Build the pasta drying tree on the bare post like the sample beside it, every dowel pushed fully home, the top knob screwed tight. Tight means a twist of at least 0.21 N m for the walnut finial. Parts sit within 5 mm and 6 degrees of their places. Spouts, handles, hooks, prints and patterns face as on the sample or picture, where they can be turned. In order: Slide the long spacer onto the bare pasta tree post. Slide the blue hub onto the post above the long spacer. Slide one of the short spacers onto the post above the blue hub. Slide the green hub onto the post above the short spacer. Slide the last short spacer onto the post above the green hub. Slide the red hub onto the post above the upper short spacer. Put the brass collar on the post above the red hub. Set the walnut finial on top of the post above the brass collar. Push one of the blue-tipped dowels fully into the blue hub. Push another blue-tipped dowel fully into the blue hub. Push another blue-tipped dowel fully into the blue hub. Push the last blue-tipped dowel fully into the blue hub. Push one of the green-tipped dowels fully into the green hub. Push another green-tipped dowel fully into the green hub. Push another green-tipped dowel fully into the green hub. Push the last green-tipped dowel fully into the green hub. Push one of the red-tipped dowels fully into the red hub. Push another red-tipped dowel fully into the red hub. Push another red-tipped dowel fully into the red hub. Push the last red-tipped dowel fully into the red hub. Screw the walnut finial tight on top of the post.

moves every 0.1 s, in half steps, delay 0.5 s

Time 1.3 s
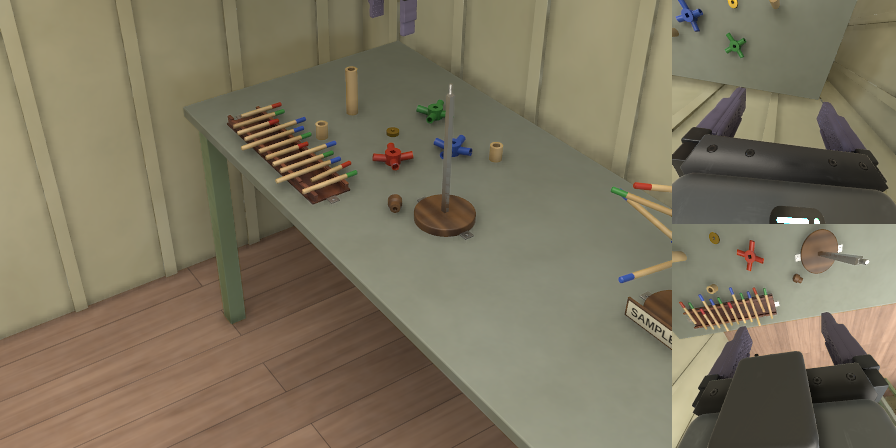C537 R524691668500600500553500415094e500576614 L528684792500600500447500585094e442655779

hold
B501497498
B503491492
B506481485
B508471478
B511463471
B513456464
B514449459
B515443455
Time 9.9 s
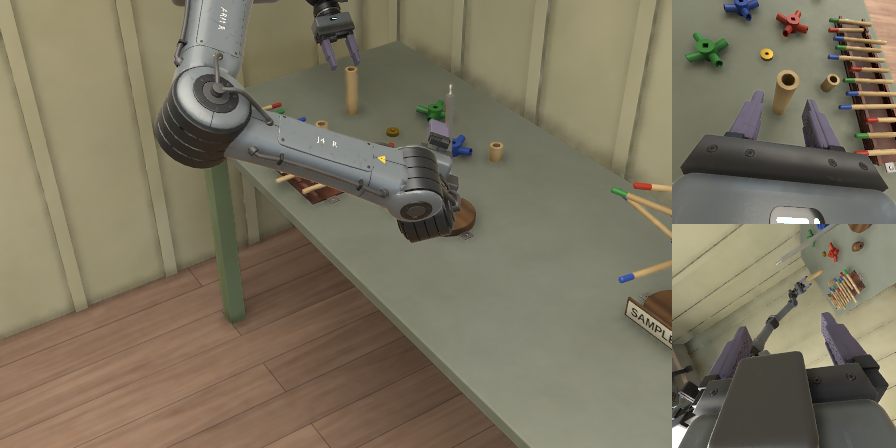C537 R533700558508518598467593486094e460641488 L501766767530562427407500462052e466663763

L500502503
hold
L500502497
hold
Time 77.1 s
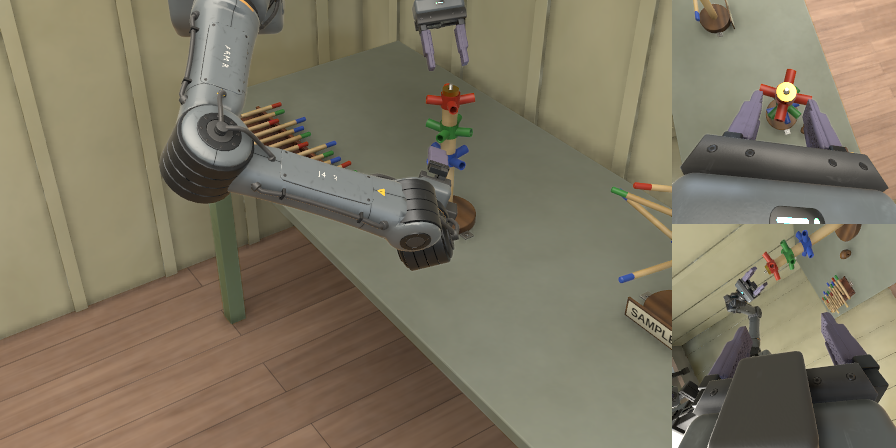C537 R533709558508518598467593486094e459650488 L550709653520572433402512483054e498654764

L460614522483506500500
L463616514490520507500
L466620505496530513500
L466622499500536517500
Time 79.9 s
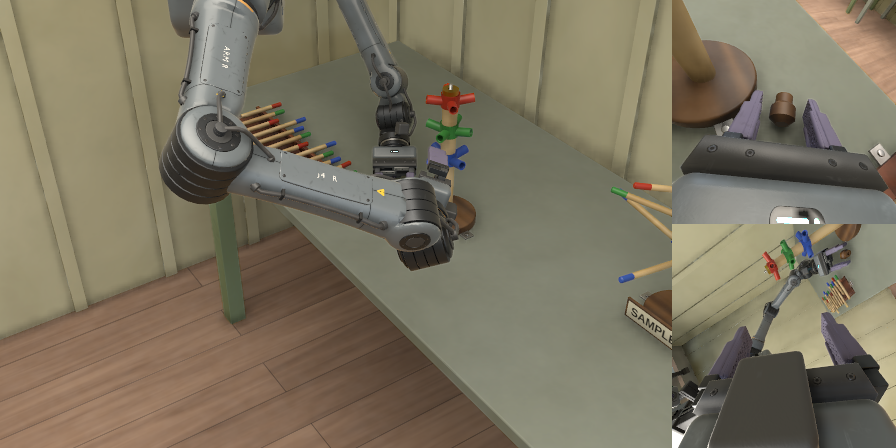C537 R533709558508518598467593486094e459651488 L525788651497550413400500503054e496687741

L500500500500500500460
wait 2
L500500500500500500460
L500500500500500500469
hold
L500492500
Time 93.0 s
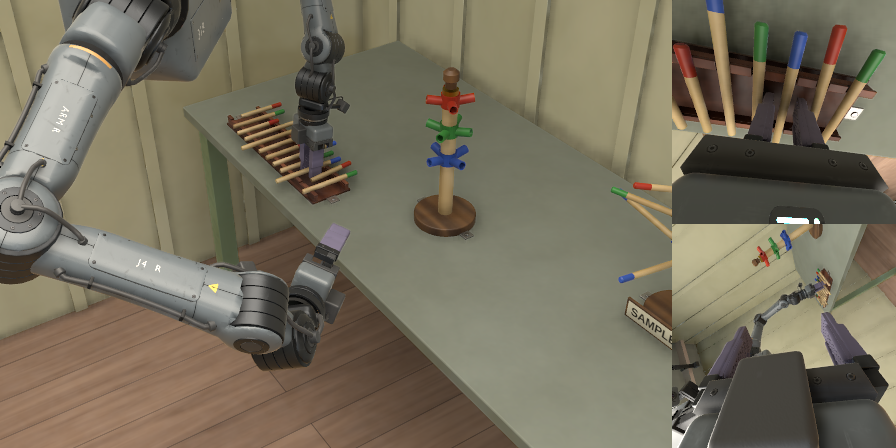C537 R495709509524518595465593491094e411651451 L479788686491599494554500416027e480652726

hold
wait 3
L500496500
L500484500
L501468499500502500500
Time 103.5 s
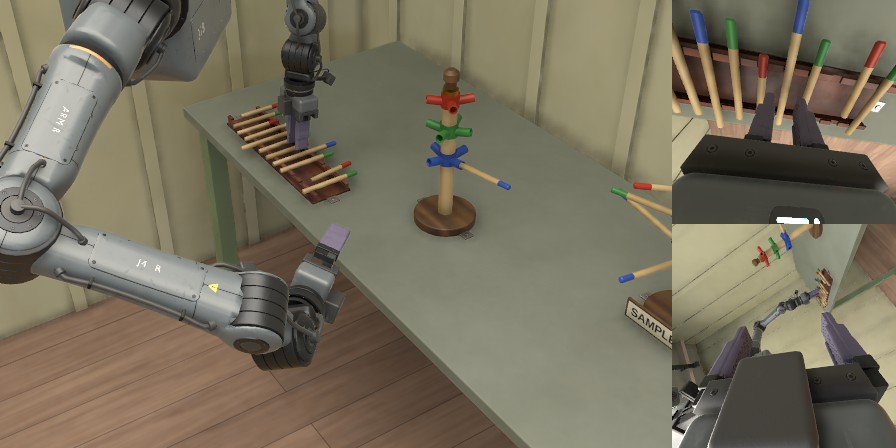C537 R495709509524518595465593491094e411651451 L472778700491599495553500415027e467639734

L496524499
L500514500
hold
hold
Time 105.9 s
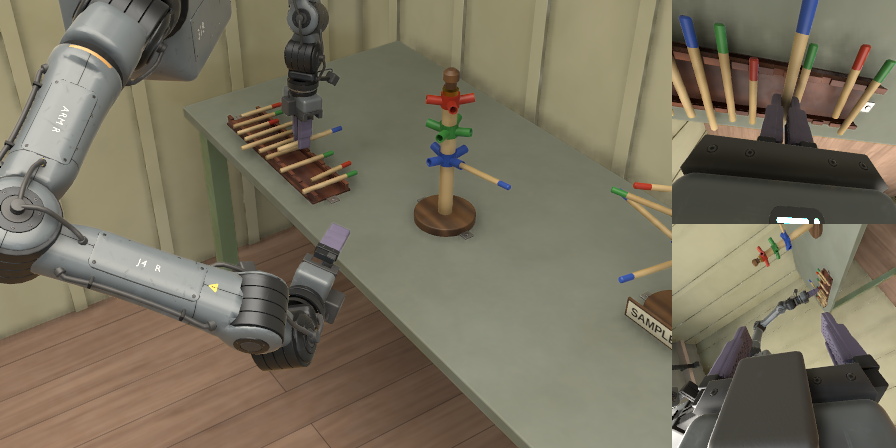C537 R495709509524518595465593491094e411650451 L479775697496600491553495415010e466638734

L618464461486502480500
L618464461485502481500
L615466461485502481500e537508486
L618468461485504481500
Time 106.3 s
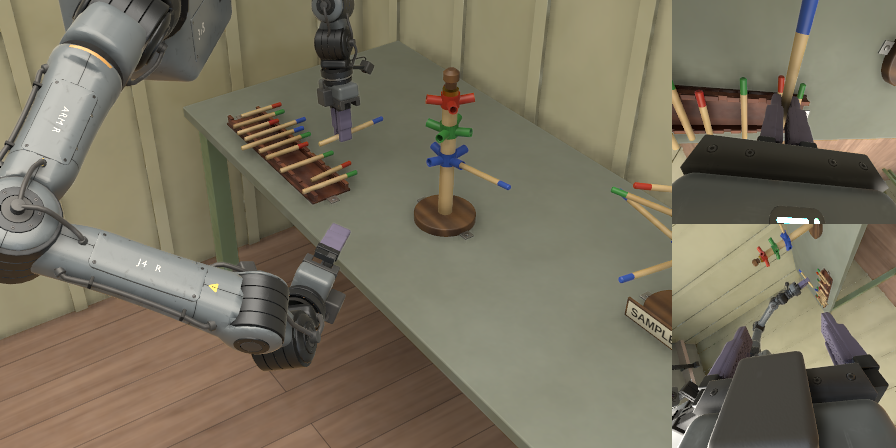C537 R495709509524518595465593491094e411650451 L505767689511597480550477416010e468637734

L619468459485504481500
L618474458486502483500
L618478458486500486500
L614482456486500488500
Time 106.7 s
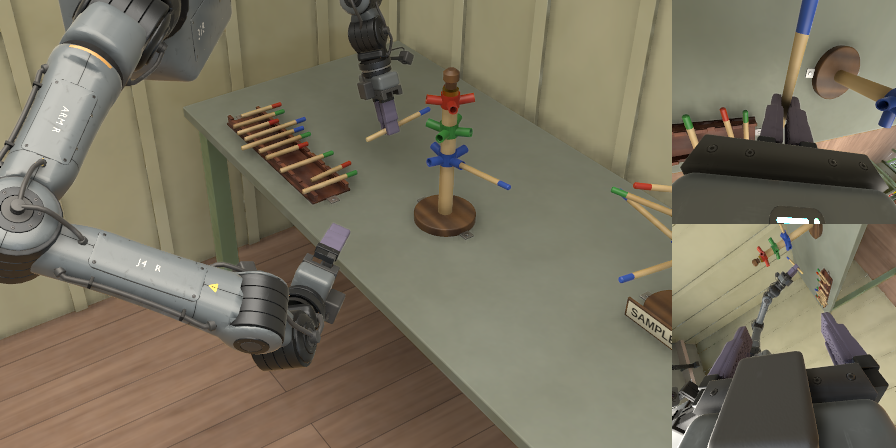C537 R495709509524518595465593491094e411650451 L531759680525592468544460419010e475639732

L607488458486500488500
L584492463485502490500e547522463
L550496471485506493500
L516500479486506497500
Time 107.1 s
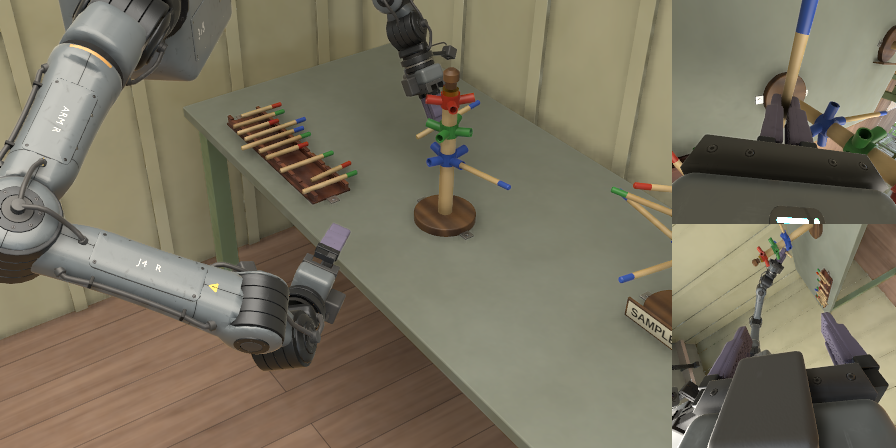C537 R495709509524518595465593491094e411650451 L558752671535583458536446424010e486644726

L488506481490504498500
L480506486494504500500
L487502493497502500500
hold
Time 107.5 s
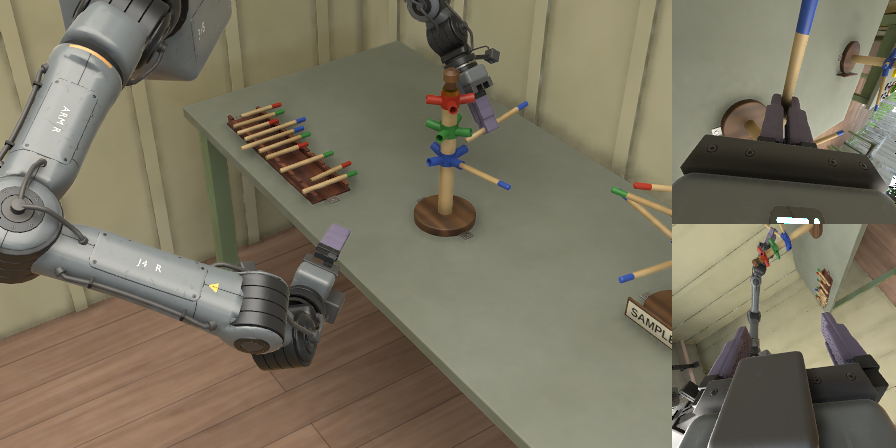C537 R495709509524518595465593491094e411650451 L580750661540574446529434431010e496649718

hold
hold
L493502496
L485504490
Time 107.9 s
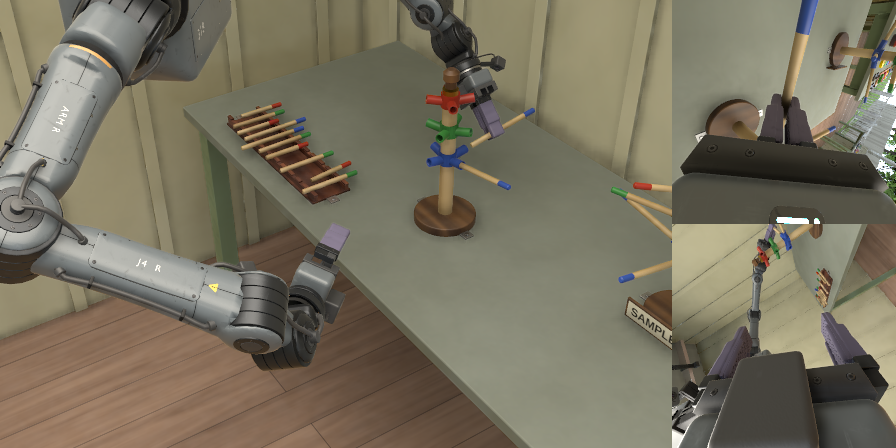C537 R495709509524518595465593491094e411650451 L577751658539571442527430434010e495650718

L480508488
L479508487500502503500
L478508486
L471514481499504504500
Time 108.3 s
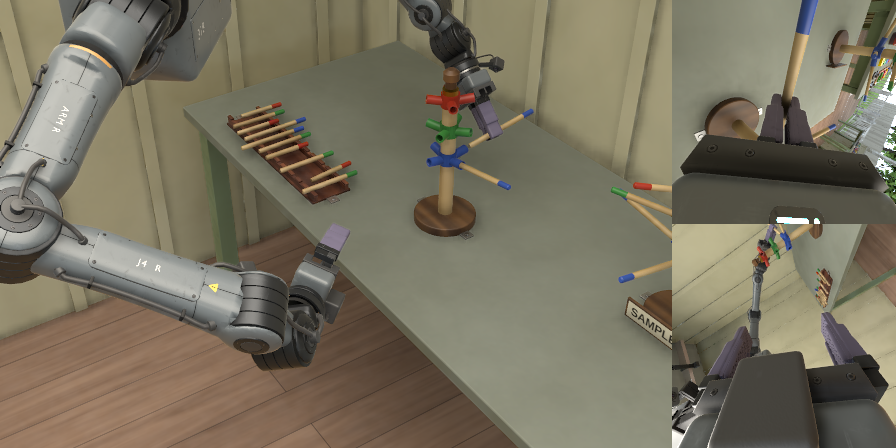C537 R495709509524518595465593491094e411650451 L577751658539571441527430434010e495650718

L461518477
L454520472
L451522470498506507500
L452522471
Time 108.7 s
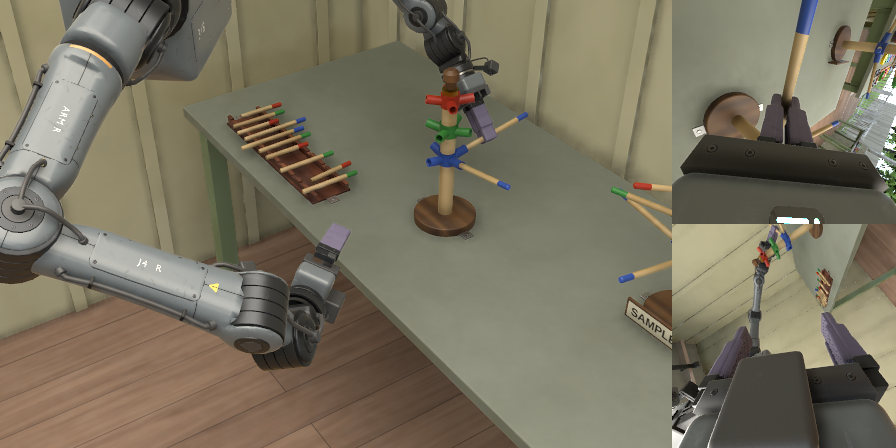C537 R495709509524518595465593491094e411650451 L574751656539571442527430433010e494651719

L459520475498506507500
L468518481
L476514487499504504500
L483510491500502503500
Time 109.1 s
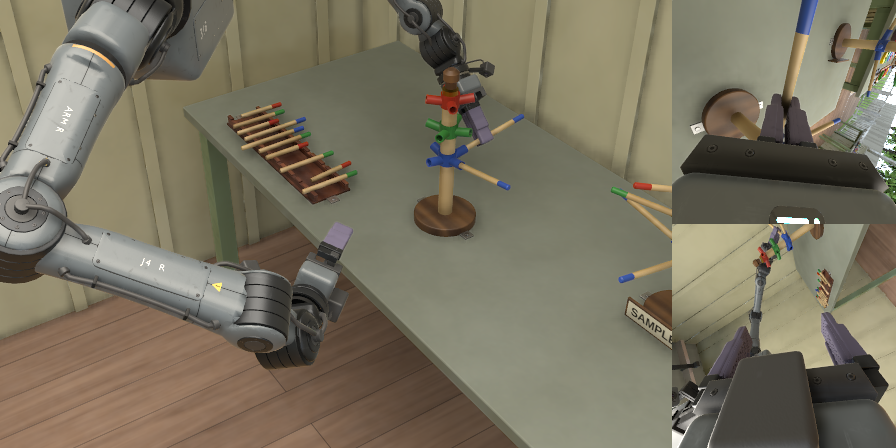C537 R496709510524518595465593491094e411650451 L571752654539571441527430434010e492651720

L490506496501502501500
L496504499500500500500
L497502500
hold
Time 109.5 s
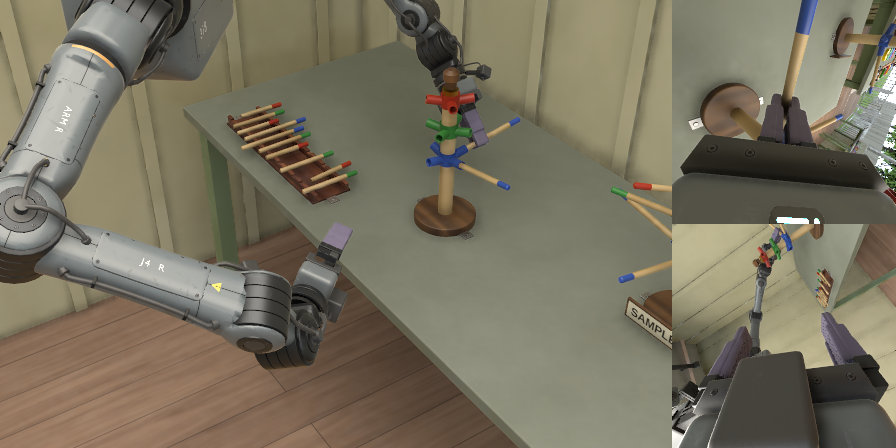C537 R495709509524518595465593491094e411650451 L570752654539571441527430434010e492651720

hold
L497502500501500501517
hold
L497500500
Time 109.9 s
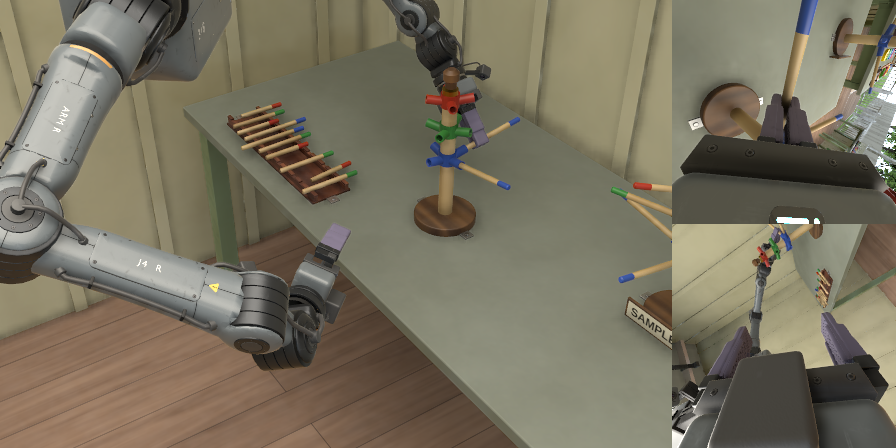C537 R495709509524518595465593491094e411650451 L570752654539571441527430434010e492651720

L496500501
hold
L500496503
L496486510
L486476520
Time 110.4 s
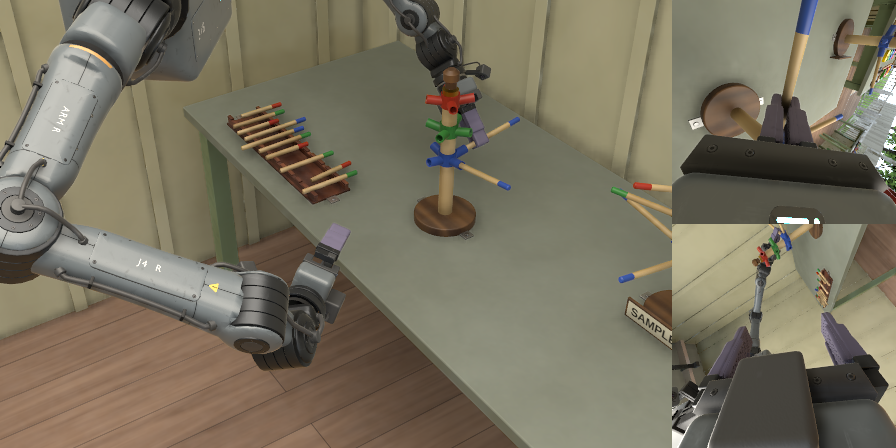C537 R495709509524518595465593491094e411650451 L569752654539571442528430434012e492651720

L468468536503500500500
L451468550504498501500
L428484558508496506500
L409500564511496509500
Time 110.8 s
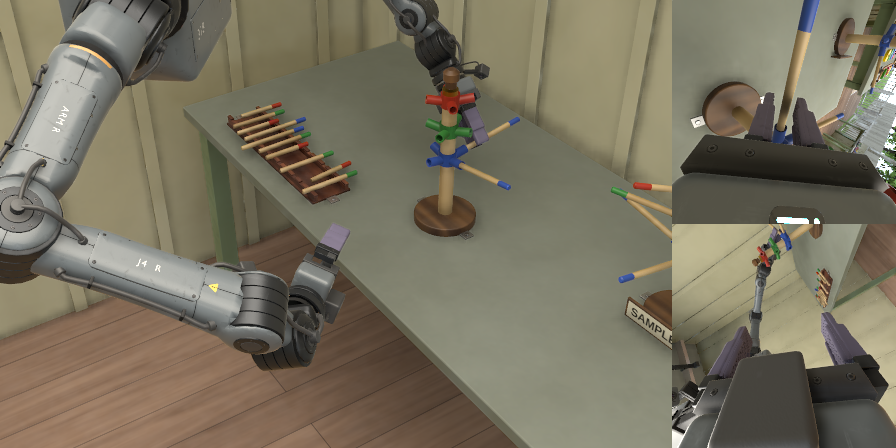C537 R495709509524518595465593491094e411650451 L568750655539571442528431434027e491650721

L399508565513496510500
L396512565514496512500
L396516562514496514500
L396518562514496514500
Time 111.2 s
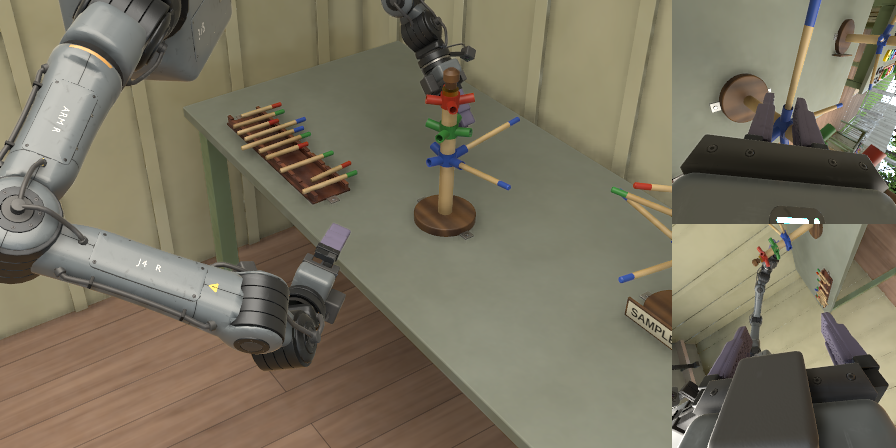C537 R495709509524518595465593491094e411650451 L558745665538574445530434431027e481642729

L394522561512498516500
L393526559514498517500
L394528558515498519500
Re500502500 L396530559515500519500e467484504
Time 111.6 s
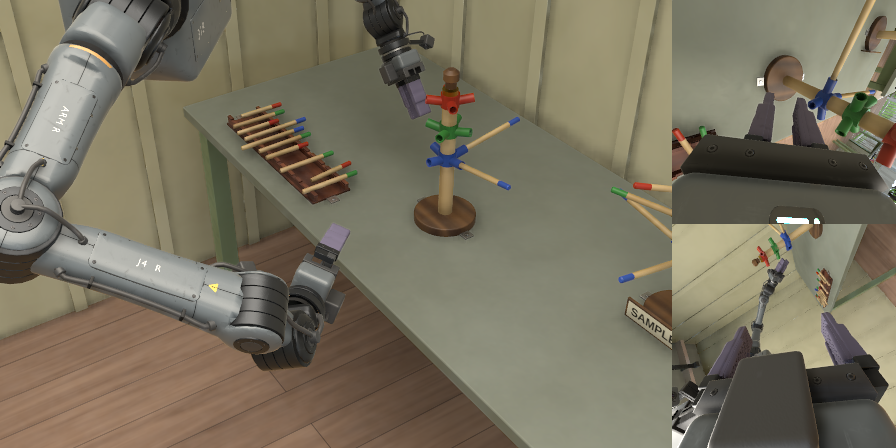C537 R495709509524518595465593491094e411650451 L534748679533583455538444426027e466634735

L396534559517500520500
L397536558517498520500
L394538558518498519500
L396538559518500519500
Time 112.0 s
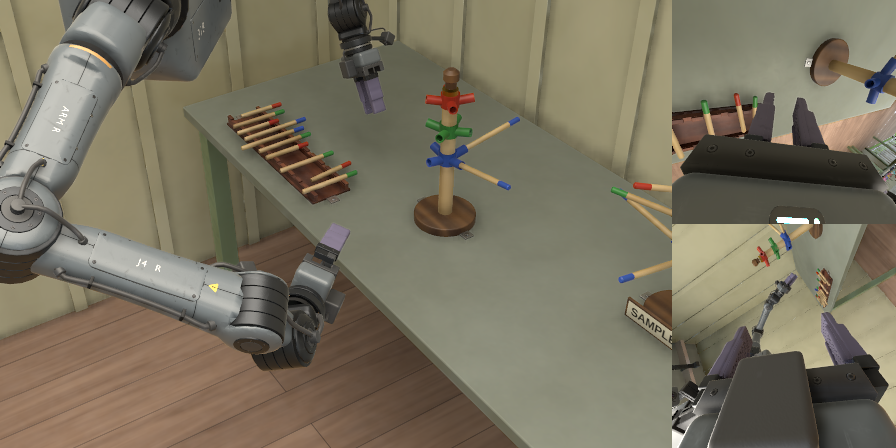C537 R495709509524518595465593491094e411650451 L511753693523591465546458422027e457627737

L397540561518500519500
L400542558518500519500
L407544551517500517500
L422546543514500514500
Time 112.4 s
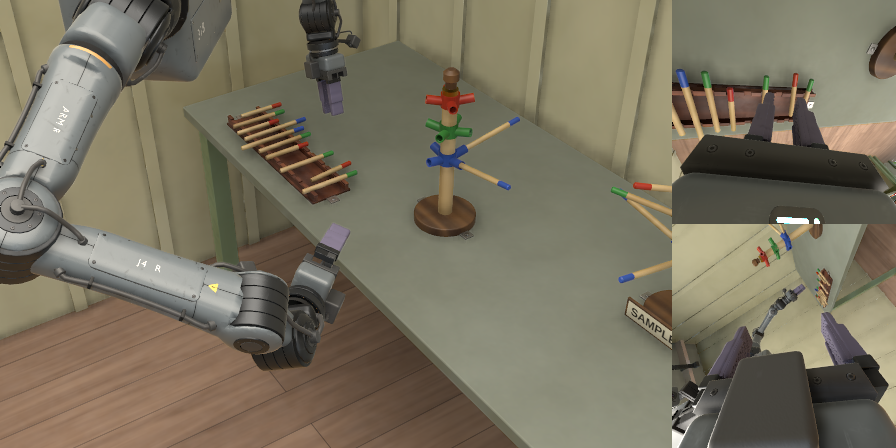C537 R495709509524518595465593491094e411651451 L487761706509597477551476418027e453625737

L452542528508500509500
L479534510504500504500
L496518501
hold
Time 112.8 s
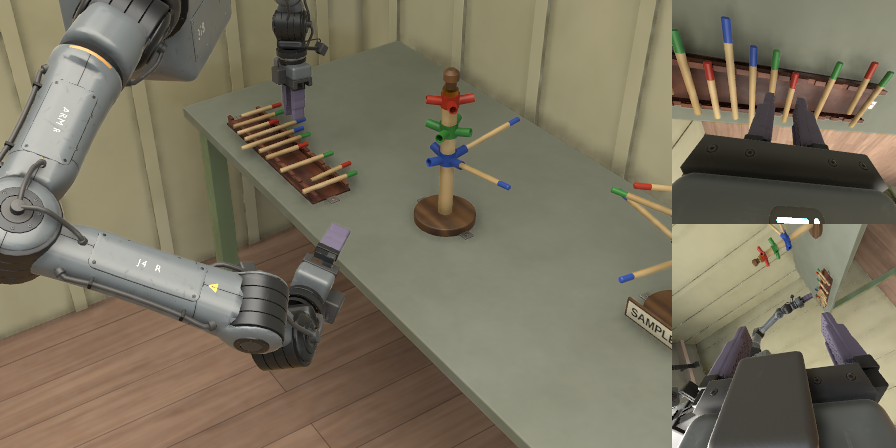C537 R495709509524518595465593491094e411651451 L465770718495599490554494416027e455627737

hold
L500500500
L500502500
L499512499
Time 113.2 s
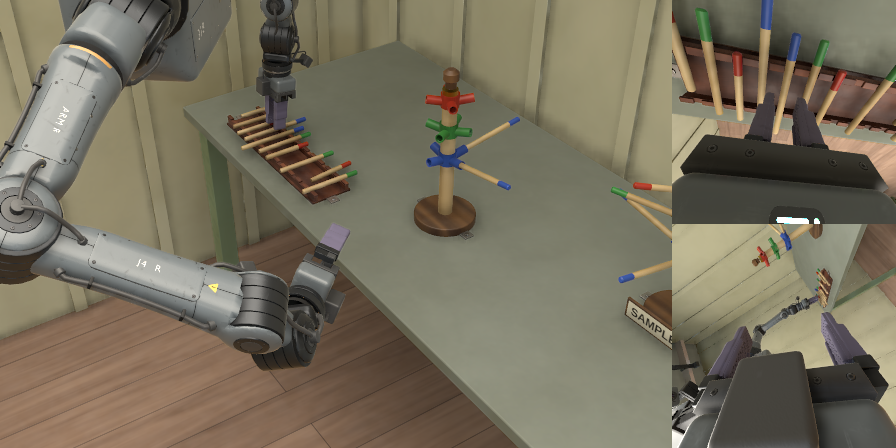C537 R495709509524518595465593491094e411651451 L458778722491599494554500416027e459633736

L497522497
L497530497
L497534497
L497532497
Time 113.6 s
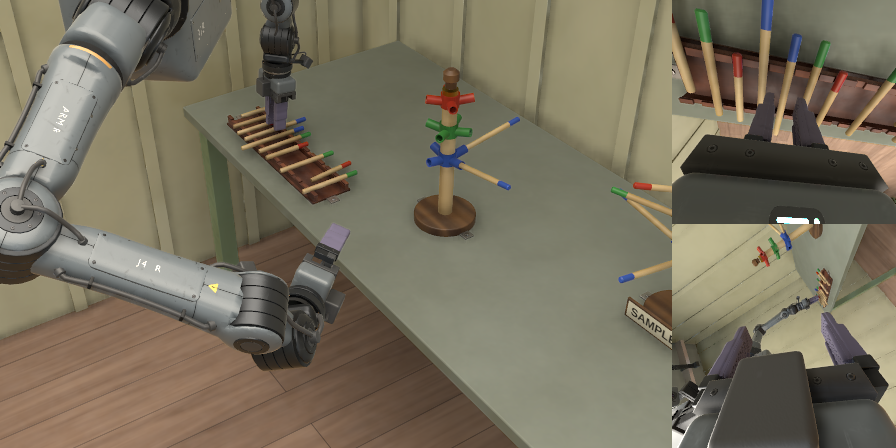C537 R495709509524518595465593491094e411651451 L458778722491599494554500416027e459634736

L499526499
L500514500
L500504500
L499500501
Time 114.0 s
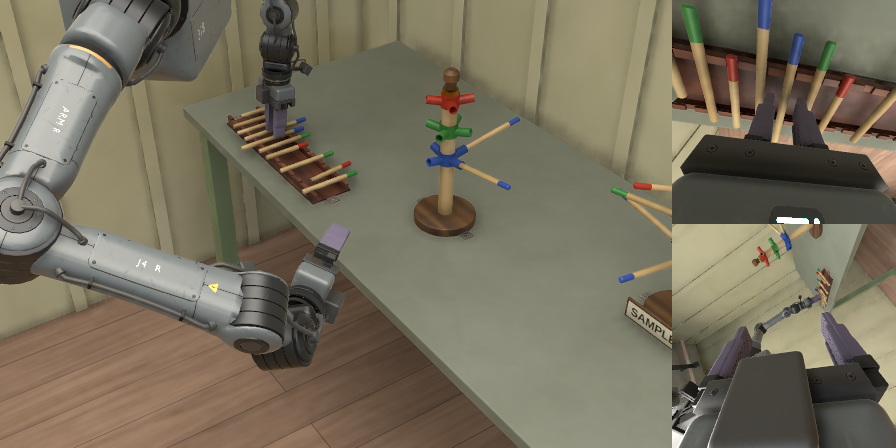C537 R495709509524518595465593491094e411651451 L458785721491599494554500416027e463639735

hold
L500500500500502500473
hold
hold
